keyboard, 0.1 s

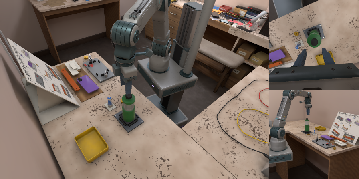R -23 450 468, -1 100 0, 40 0 -92, 46. Camera 1532, 2 70 71, 100 -3 0

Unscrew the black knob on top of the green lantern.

> d3 f13 w1
